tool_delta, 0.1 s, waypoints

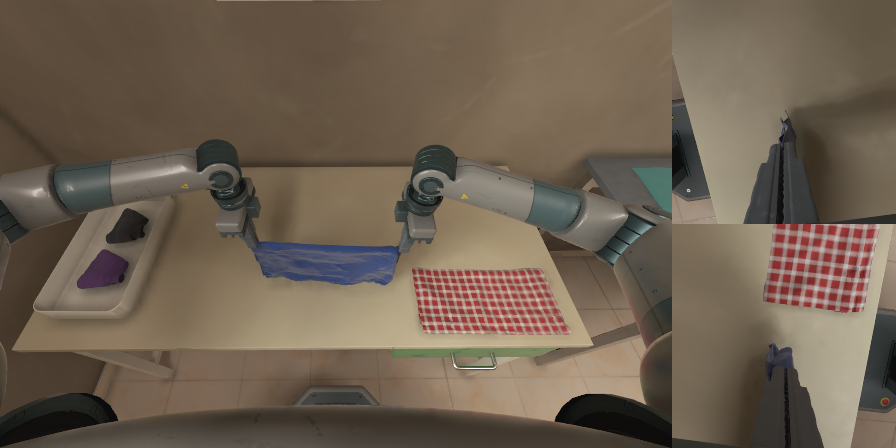R 169 626 368, -1 100 0, -3 0 -100, 1. L -208 626 381, 0 100 -1, 3 1 100, 2. Base. Head 0 55. Camera 1651, 0 82 57, 100 0 0

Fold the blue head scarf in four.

R501540484490500498499 L501453484510501498499 B500499500 E501500
